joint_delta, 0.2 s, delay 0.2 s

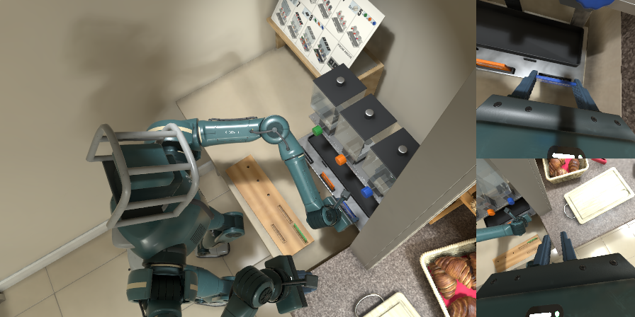R joints 152 57 -111 115 -70 81 42, 420 -216 443, 56 14 -82, 25 -97 1, 20. L joints 93 4 -121 76 -120 74 113, 599 68 67, 56 33 -76, 50 -87 -2, 69. Torso joints 360. Base. Camera 358 -338 1392, -9 42 -90, 99 0 -11

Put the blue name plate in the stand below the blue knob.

L497497500492499497497495 B500500500
